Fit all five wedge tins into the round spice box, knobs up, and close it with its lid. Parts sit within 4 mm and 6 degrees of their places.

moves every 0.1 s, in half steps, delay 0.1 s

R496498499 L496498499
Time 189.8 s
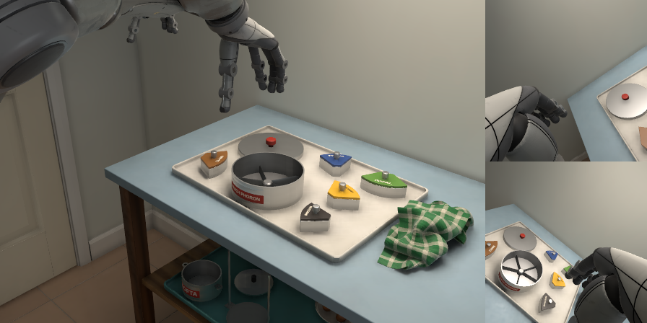C528 R502582462500600500563500577103t509490633i525612635m507613635r489613631e449527361 L449582560500600500437500423104t509510633i525388635m506387635r489387631e351546568

B504498500
B513492500
B525484500
B536477501
B545472501
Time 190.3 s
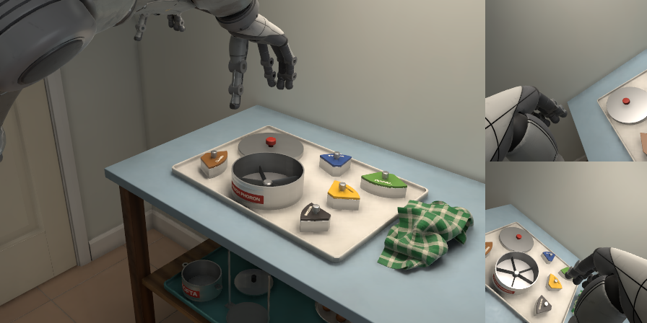C528 R509581464500600500563500577103t509490633i525612635m507613635r489613631e454527363 L455581562500600500437500423104t509510633i525388635m506387635r489387631e357546569

B550469501
B550468500
B545471500
B538476500
B527483501
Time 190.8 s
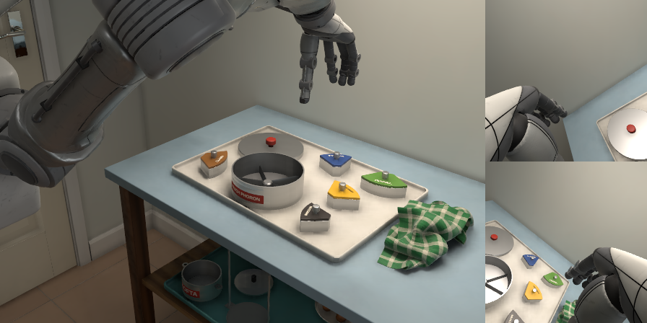C528 R538582474499600500563500578103t509490633i525612635m507613635r489613631e481527372 L484582572499600500437499422104t509510633i525388635m506387635r489387631e383546578

B515491500
hold
hold
hold
hold
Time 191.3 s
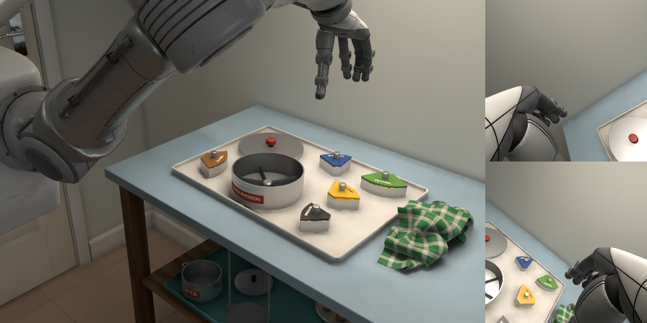C528 R542581476500600500563500578103t509490633i525612635m507613635r489613631e489526375 L488581573500600500437500422104t509510633i525388635m506387635r489387631e391546582

hold
hold
hold
hold
hold
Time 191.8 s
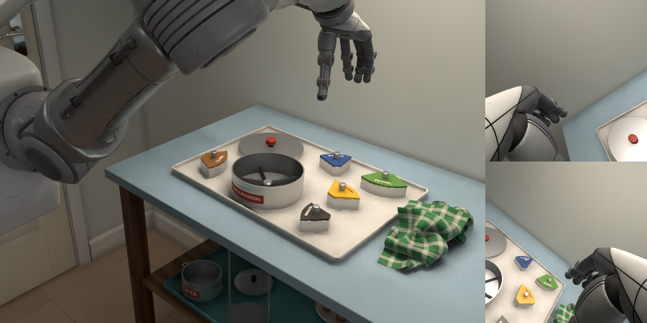C528 R543582476500600500563500578103t509490633i525612635m507613635r489613631e489527375 L489582574500600500437500422104t509510633i525388635m506387635r489387631e391546581

hold
hold
Ri498500500m499491500r500498500
Ri496500500m498468493r499474500
Ri493500500m499444471r499442481
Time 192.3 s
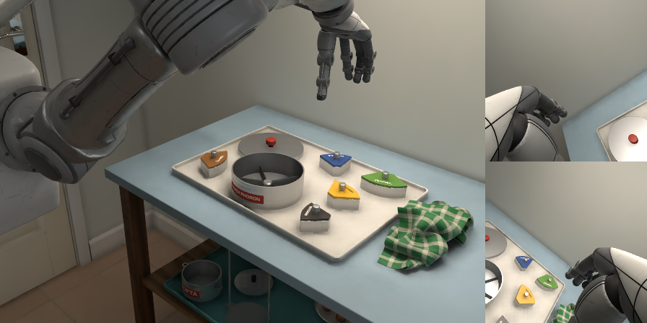C528 R543582476500600500563500578102t509490633i524612635m506606635r489610632e489527375 L489582574500600500437500422104t509510633i525388635m506387635r489387631e391546581

Ri494500500m501451453r500439454
Rm504473457r502464449
Rr501489467
Rm500498492r501498487
Rm500499497r500500493
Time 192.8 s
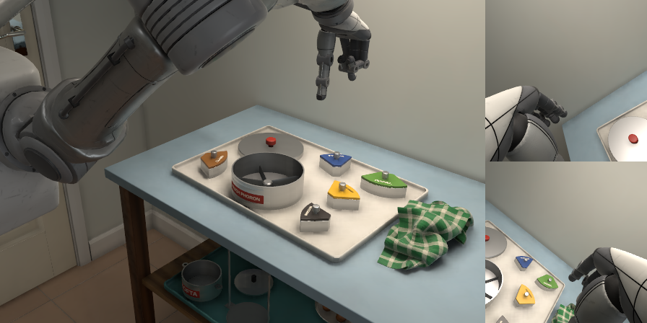C528 R543582476500600500563500578073t509490633i517612634m507547582r489543577e489527375 L489582574500600500437500422104t509510633i525388635m506387635r489387631e391546581

Rr500501495
hold
hold
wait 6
R503496499501498496500
R515492500503496493500
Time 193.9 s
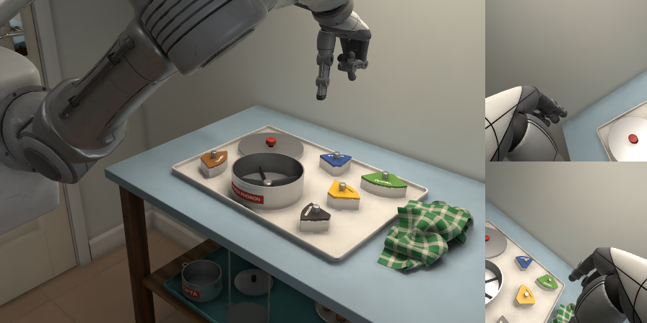C528 R543582476500600500563500578073t509490633i517612634m507547580r489543571e489527375 L489582574500600500437500422104t509510633i525388635m506387635r489387631e391546581

R532488500507494488500e517522494
R548486500509492482500e523532490
R561484499510488474500e528538490
R573482501511486468500e532544489
R580482504511482463500e538550492
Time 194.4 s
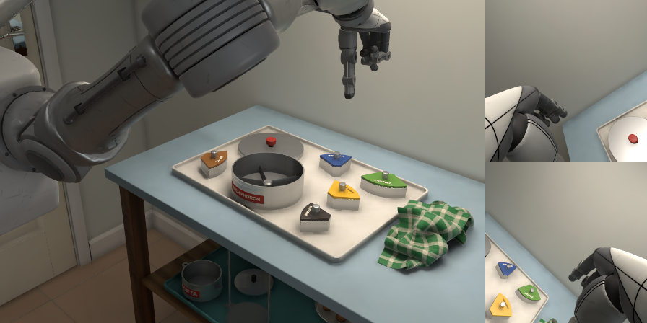C528 R556579477515599508556485582073t509490633i517612634m507547580r489543571e493532373 L489582573500600500437500422104t509510633i525388635m506387635r489387631e391546581

R588484507511480457500e543558496
R592488513507476451500e548566500
R592492524504474443500e555572509
R586498537499470437500e559574519
R575504554495464433500e561574531
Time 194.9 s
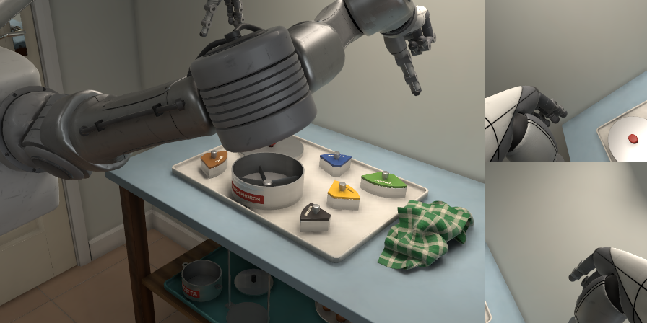C528 R581575481550584520527463589073t509490633i517612634m507547580r489543571e503546372 L489582573500600500437500422104t509510633i525388635m506387635r489387631e391546581

R561510574489460426500e564574543
R540514598485454420500e565568558
R513518622479448414500e563560573
R483514640473442407500e559548584
R453510649468438397500
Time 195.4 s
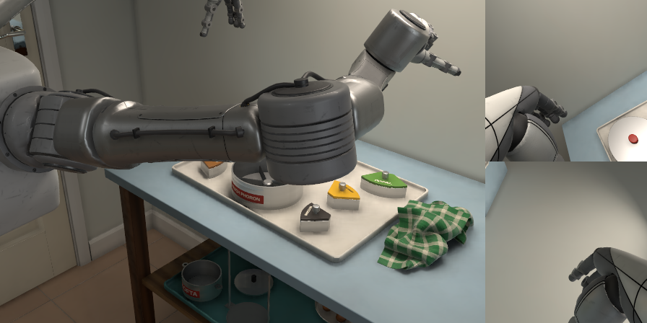C528 R594578506582541539467479592073t509490633i517612634m507547580r489543571e518562384 L489582574500600500437500422104t509510633i525388635m506387635r489387631e391546581

R426504651467432390500
R402508646465428384500
R382518638464424380500e531510599
R369542626464422380500e526510601
R364568611460418380500e519498603
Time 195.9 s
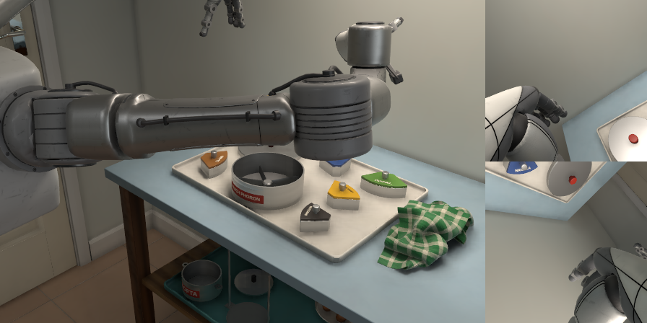C528 R570579545554484583438559552073t509490633i517612634m507547580r489543571e528568406 L489582574500600500437500422104t509510633i525388635m506387635r489387631e391546581

R366584591459416382500
R380602568456416385500
R402612545454418391500
R429616521449420395500
R461610501446424403500
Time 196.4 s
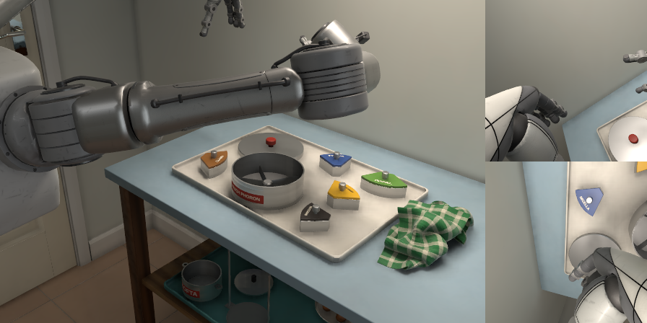C528 R538605564471507596513599497073t509490633i517612634m507547580r489543571e531565430 L489582574500600500437500422104t509510633i525388635m506387635r489387631e391546581

R490600487444428408500
R516582476445434413500
R536560469446442420500
R551538464447450427500
R560518464449458434500
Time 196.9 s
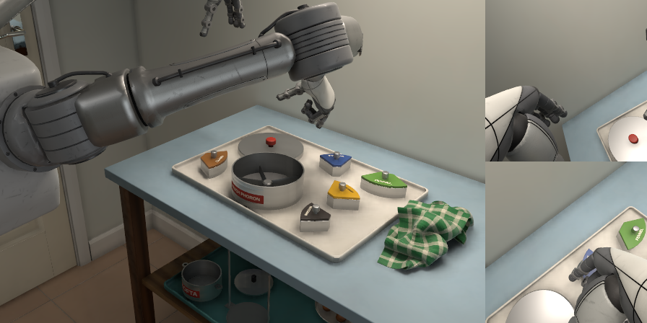C528 R540630558457575550583555489073t509490633i517612634m507547580r489543571e527556450 L489582574500600500437500422104t509510633i525388635m506387635r489387631e391546581

R563500467452466442500
R559488472457474450500
R552480478465480458500
R542478482471484465500
R531478487478490474500
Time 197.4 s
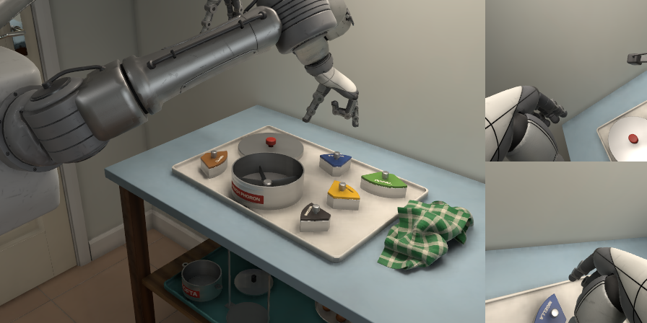C528 R557631548490599509599510501073t509490633i517612634m507547580r489543571e521548461 L489582574500600500437500422104t509510633i525388635m506387635r489387631e391546581

R518484492487494484500
R506492496494498493500
R499496497
hold
hold
hold
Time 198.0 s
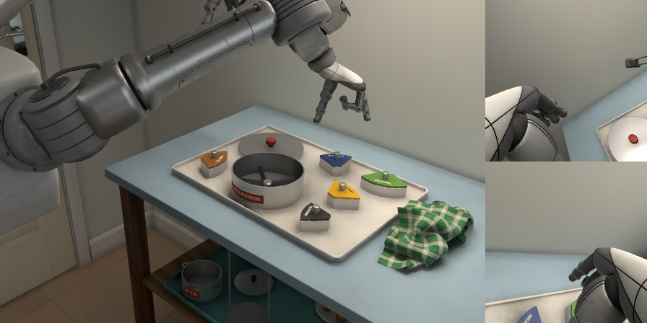C528 R561628546500600500600500505073t509490633i517612634m507547580r489543571e519545464 L489582574500600500437500422104t509510633i525388635m506387635r489387631e391546581

hold
R494496500
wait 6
Rt500502501i499498501
R496502499t501506501i499492501
R496506499t502509501i500488501
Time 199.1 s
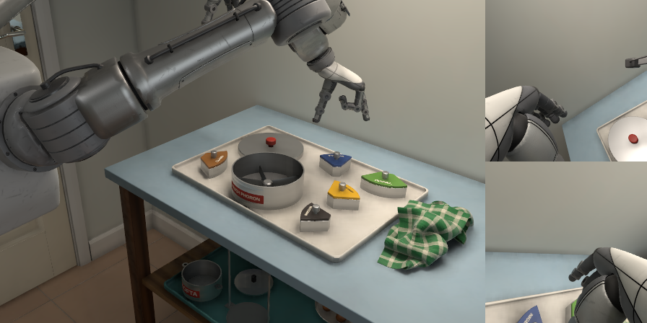C528 R561628546499600500600501505073t509490633i517612634m507547580r489543571e519545464 L489582574500600500437500422104t509510633i525388635m506387635r489387631e391546581

R496514500t501510500i500490500
R496518500
R496522500i500495499
R496522499t500502499i500492500
R496524499t501506500i500490500
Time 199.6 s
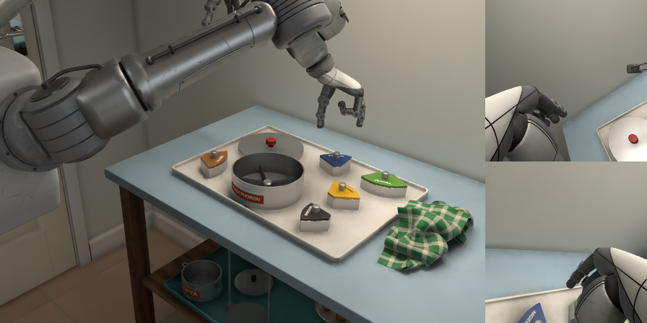C528 R561632546499600500600501505053t511502634i516597635m507547580r489543571e519547465 L489582574500600500437500422104t509510633i525388635m506387635r489387631e391546581

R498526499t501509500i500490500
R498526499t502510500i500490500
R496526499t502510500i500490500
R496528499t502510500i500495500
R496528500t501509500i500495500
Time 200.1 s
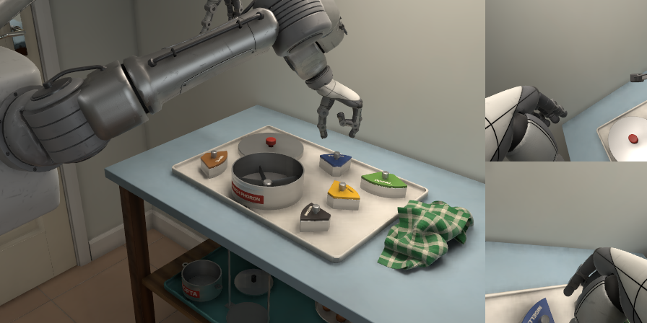C528 R561639546499600500600501505033t513514634i516580636m507547580r489543571e520551467 L489582574500600500437500422104t509510633i525388635m506387635r489387631e391546581

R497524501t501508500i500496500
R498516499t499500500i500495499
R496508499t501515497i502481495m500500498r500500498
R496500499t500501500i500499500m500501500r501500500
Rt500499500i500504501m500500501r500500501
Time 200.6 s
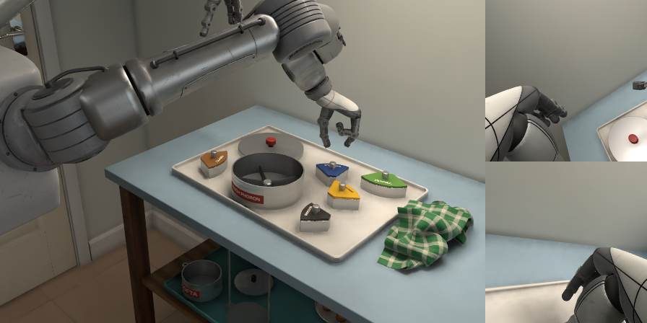C528 R561645547499600500600501505016t515526634i517569634m507547580r489543571e520554468 L489582574500600500437500422104t509510633i525388635m506387635r489387631e391546581

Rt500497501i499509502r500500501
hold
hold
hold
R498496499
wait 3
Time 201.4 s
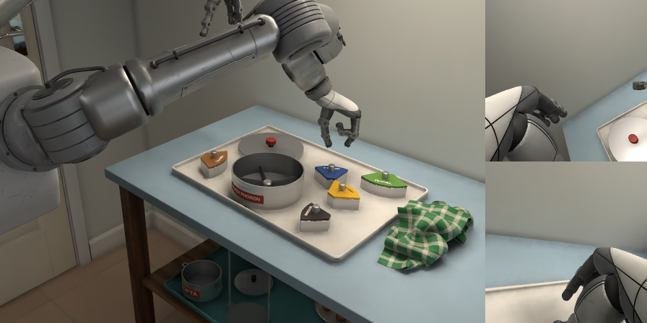C528 R561645547499600500600501505017t515527634i517574635m507547581r489543571e520554468 L489582574500600500437500422104t509510633i525388635m506387635r489387631e391546581

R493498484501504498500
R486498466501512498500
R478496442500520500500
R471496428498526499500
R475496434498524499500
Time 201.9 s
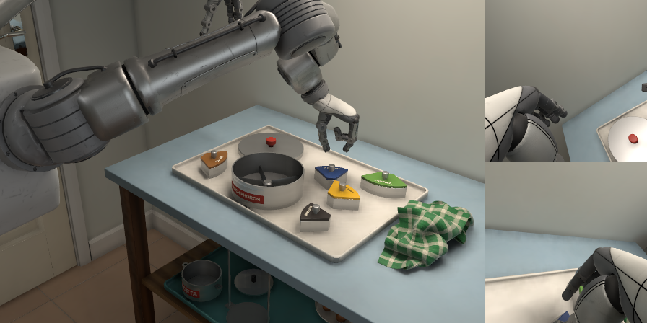C528 R558645538500600501600500495017t515527634i517574635m507547581r489543571e521551465 L489582574500600500437500422104t509510633i525388635m506387635r489387631e391546581

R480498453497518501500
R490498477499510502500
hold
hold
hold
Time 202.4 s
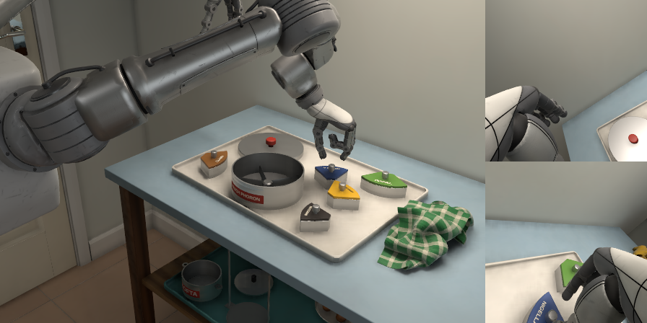C528 R555645530500600500599500484017t515527634i517574635m507547581r489543571e522548460 L489582574500600500437500422104t509510633i525388635m506387635r489387631e391546581

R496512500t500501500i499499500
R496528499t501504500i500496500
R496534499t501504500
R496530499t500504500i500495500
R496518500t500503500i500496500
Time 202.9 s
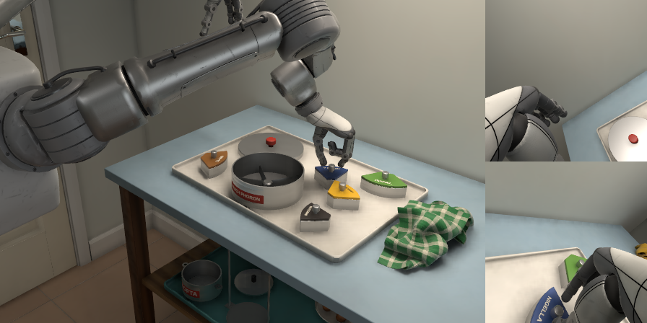C528 R555651530500600500599500484011t515531634i517570635m507547580r489543571e522551461 L489582574500600500437500422104t509510633i525388635m506387635r489387631e391546581

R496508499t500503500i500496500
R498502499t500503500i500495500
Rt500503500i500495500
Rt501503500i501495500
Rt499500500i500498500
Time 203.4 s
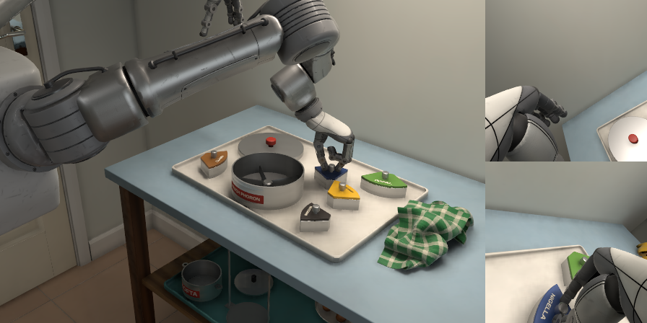C528 R555653530500600500599500484004t516535634i517564636m507547580r489543571e522553462 L489582573500600500437500422104t509510633i525388635m506387635r489387631e391546581

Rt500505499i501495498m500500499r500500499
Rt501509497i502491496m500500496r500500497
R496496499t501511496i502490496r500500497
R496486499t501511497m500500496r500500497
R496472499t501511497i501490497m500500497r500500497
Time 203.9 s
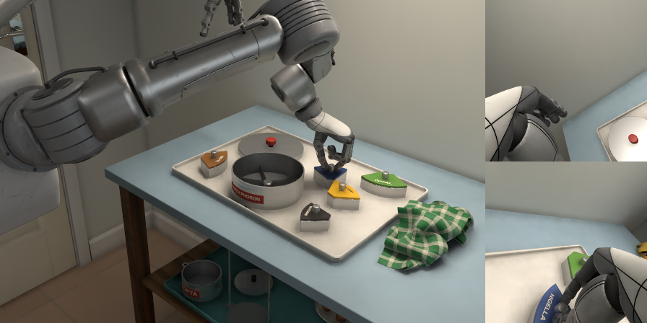C528 R555653530500600500599500484002t516536634i518563635m507547577r489543568e522553462 L489582574500600500437500422104t509510633i525388635m506387635r489387631e391546581

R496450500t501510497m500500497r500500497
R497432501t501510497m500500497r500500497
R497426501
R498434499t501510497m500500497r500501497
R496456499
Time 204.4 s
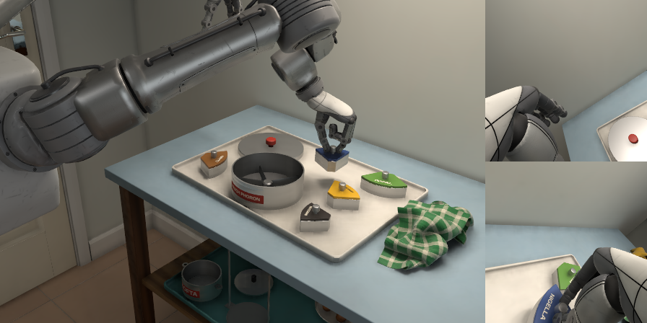C528 R555639530500600500599500484002t516536634i517563635m507547572r489544564e521546458 L489582573500600500437500422104t509510633i525388635m506387635r489387631e391546581

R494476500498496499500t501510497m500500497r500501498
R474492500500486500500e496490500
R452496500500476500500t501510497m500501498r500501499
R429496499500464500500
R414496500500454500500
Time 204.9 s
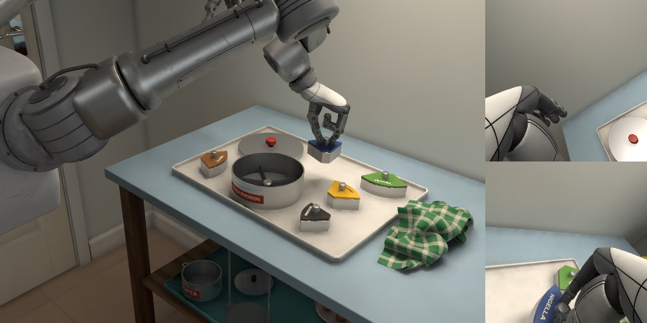C528 R551635530500600500600500493003t516536634i517563635m507548569r489545561e520542455 L489582574500600500437500422104t509510633i525388635m506387635r489387631e391546581

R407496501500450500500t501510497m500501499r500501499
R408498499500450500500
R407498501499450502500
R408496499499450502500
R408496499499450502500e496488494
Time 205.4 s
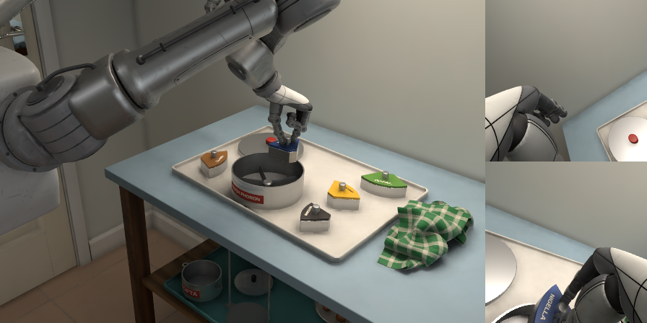C528 R526635531500600500592500539003t516536634i517563635m507549568r489546560e519537449 L489582574500600500437500422104t509510633i525388635m506387635r489387631e391546581

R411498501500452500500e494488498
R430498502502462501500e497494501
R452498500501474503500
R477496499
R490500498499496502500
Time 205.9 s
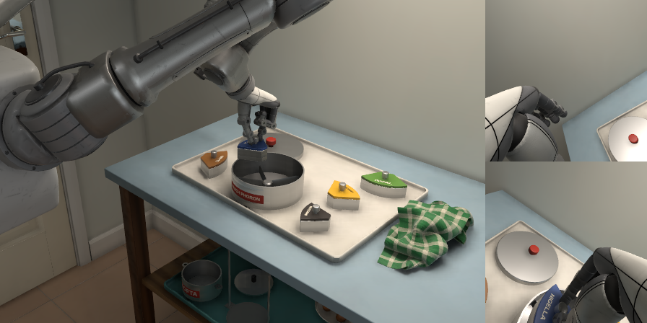C528 R509635531500600500574500568003t516536634i517563635m507549568r489546560e518534448 L489582574500600500437500422104t509510633i525388635m506387635r489387631e391546581

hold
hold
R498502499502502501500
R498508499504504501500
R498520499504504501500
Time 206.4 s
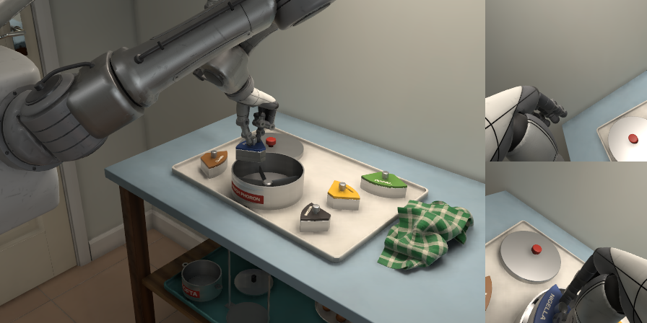C528 R508636531499600501574500567003t516536634i517563635m507549568r489546560e519535448 L489582574500600500437500422104t509510633i525388635m506387635r489387631e391546581

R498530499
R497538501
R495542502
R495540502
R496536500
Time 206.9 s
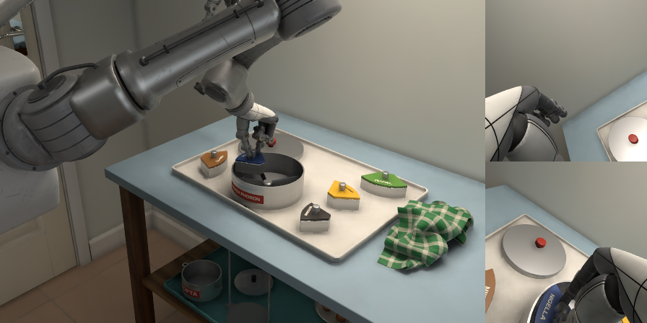C528 R508645531498600502575500566003t516536634i517563635m507549568r489546560e520540451 L489582574500600500437500422104t509510633i525388635m506387635r489387631e391546581

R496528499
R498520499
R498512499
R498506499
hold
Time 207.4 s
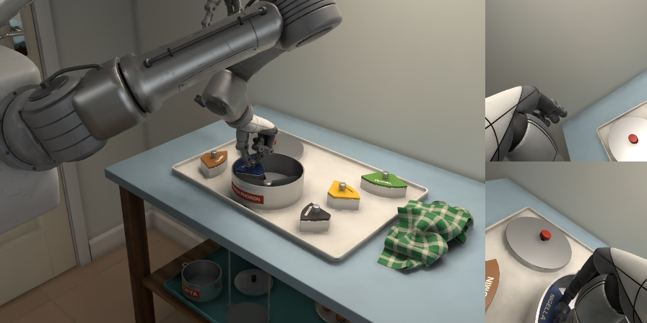C528 R508651531499600502575500566003t516536634i517563635m507549568r489546560e522544455 L489582574500600500437500422104t509510633i525388635m506387635r489387631e391546581

hold
R496498499
hold
Rt501508498i501492498
R498498499t500503499i500497499
R498500499t500499500i500500499
Ri500501500
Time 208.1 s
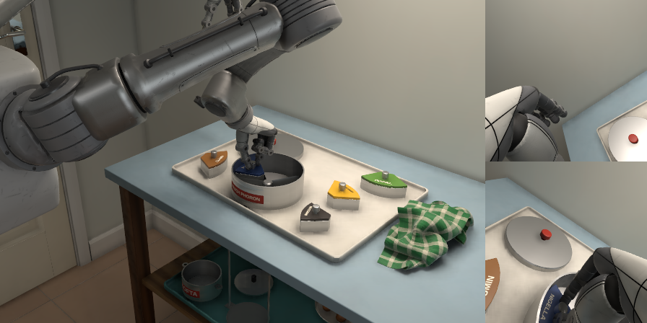C528 R508652531499600502575500566004t516536634i517563636m507549568r489546560e522545455 L489582574500600500437500422104t509510633i525388635m506387635r489387631e391546581

R497496501t500499500i500501500
R497482501i500501500e492488503
R498470499t500497500i500503500
R503456497t499493500i499508500m500499503r500499503
R514452497500502500500t499493500i499508500m500499505r500498506
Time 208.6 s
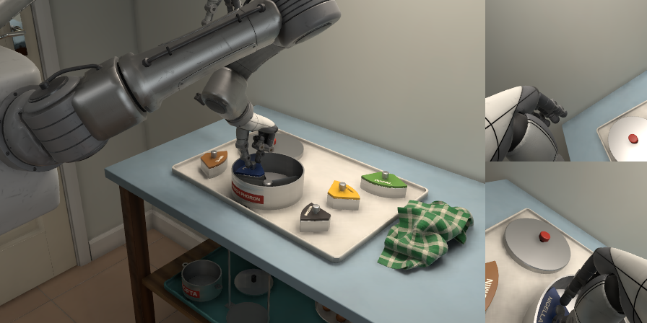C528 R508649531499600502575500566008t516533634i517565635m507549568r489546560e521542454 L489582574500600500437500422104t509510633i525388635m506387635r489387631e391546581

R543462496500508500500t499496500i499506500m499499508r500497507
R570478492498512499500t500499500m499500505r500499506
R589490488498514499500i500501500m500501504r500500505
R596496487498516499500m500500502r500500503
R598498486501516498500m500500502e508512480
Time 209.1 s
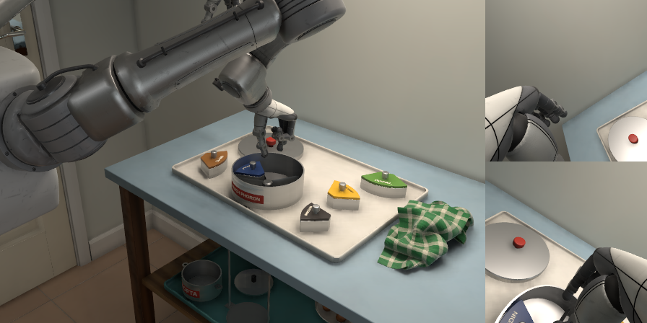C528 R522642530499600501579500561018t515527634i516575635m507548576r489544569e522540445 L489582574500600500437500422104t509510633i525388635m506387635r489387631e391546581

R598498486501516498500m500500502
R600496488501516498500m500500502
R600498488498516499500m500500502
R598498488498516499500
R598498488501516498500m500500502
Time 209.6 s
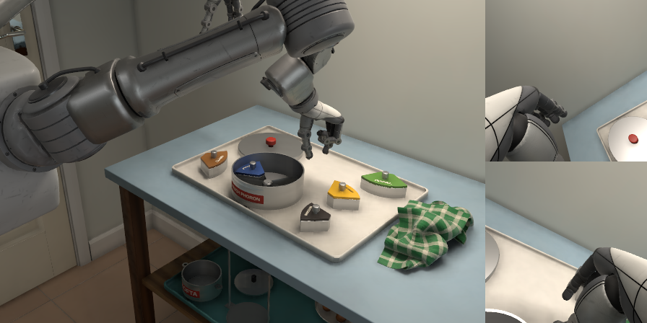C528 R548642527499600501587501549018t515527634i516575635m507547579r489543571e524544440 L489582573500600500437500422104t509510633i525388635m506387635r489387631e391546581

R598498486501516498500
R598500486501516498500e509526515
R596508487499516497500
R591514489499514497500
R572514492501512498500
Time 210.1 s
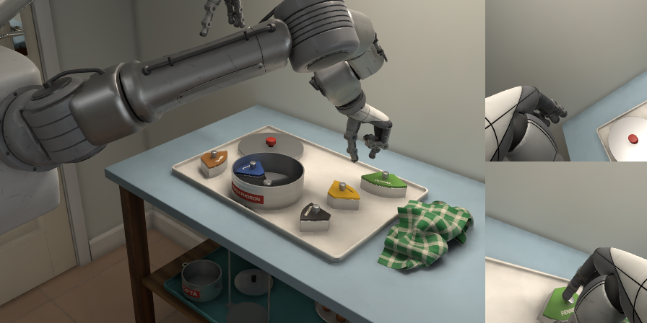C528 R574642523499600500593501536018t515527634i516575635m507547580r489543571e526550440 L489582573500600500437500422104t509510633i525388635m506387635r489387631e391546581

R548510493501508498500
R520504497
hold
R496496500
hold
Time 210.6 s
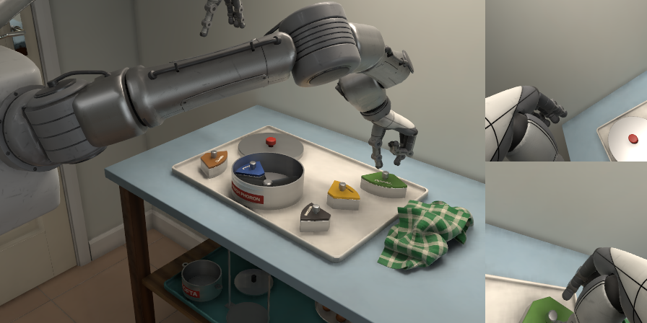C528 R586645522499600500595501531018t515527634i516575635m507547580r489543571e528555443 L489582573500600500437500422104t509510633i525388635m506387635r489387631e391546581

R498500499t500501500i500498500
R498514499t501504500i500495500
R496526500
R496530500t500503500i500495500
R496528500t500503500i500495500
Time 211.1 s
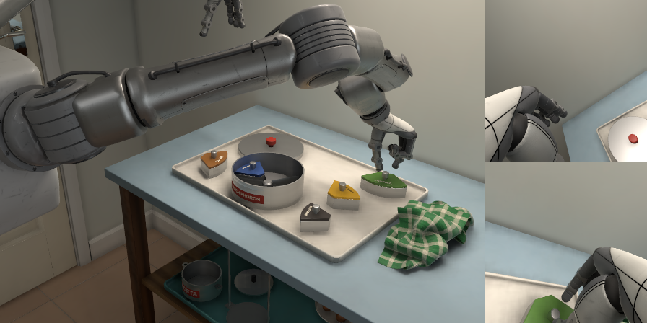C528 R586648522500600500595500531013t515530634i516571635m507547581r489543571e528557444 L489582573500600500437500422104t509510633i525388635m506387635r489387631e391546581

R496520499i500495500
R496508499t501503500i501495500
Rt501503500i501495500
R496498499t501503500i501495500
Rt500499500i500498499
